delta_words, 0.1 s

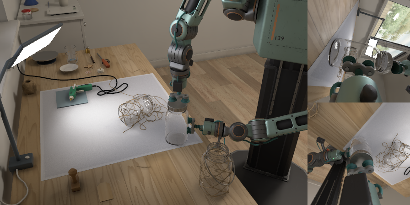R 81 588 970, 0 100 -1, -97 0 24, 40. L 118 699 963, -97 -1 24, 1 -100 0, 0. Camera 777, -1 52 85, 100 2 0

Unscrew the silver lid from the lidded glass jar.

R left 6 down 3 away 3 cw 26 tipright 1 L left 3 down 2 away 2 tipright 1
